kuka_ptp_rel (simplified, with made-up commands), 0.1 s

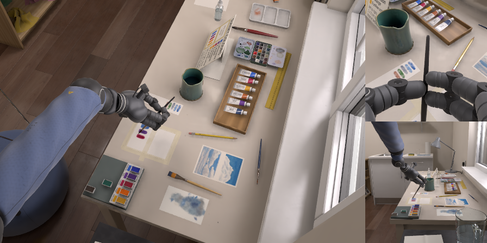R joints 109 33 -119 122 -37 -32 -132, 794 8 851, 62 36 -70, 50 -86 -1, 0, tips 0 -12 158, 15 8 161, -15 9 161. Torso joints 540. Base. Camera 864 -618 1823, 0 52 -85, 100 6 4

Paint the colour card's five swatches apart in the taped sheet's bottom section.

PTP_REL {A1 0.19, A2 -1.00, A3 0.84, A4 -0.73, A5 -0.15, A6 -0.87, A7 0.81}
